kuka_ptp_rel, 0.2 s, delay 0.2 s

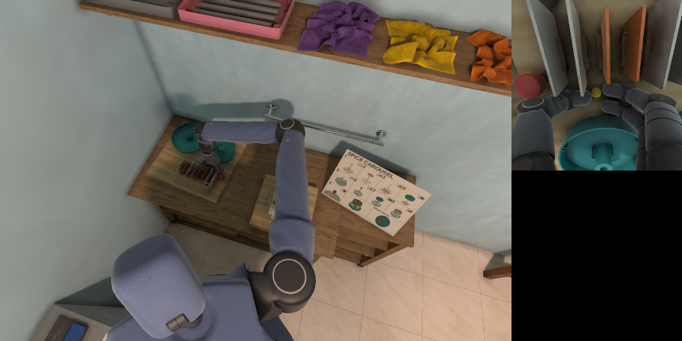R joints 82 24 -106 84 -69 -6 106, 818 -90 11, 2 2 -100, 72 69 3, 15, tips 0 -19 158, 15 18 161, -15 18 160. Torso joints 735. Base. Camera 25 -134 1371, 46 -13 -88, -27 -96 0

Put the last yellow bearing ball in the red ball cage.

PTP_REL {A1 0.10, A2 -0.07, A3 0.15, A4 -0.06, A5 -0.21, A6 0.10, A7 0.01}
GRIP(15.5)
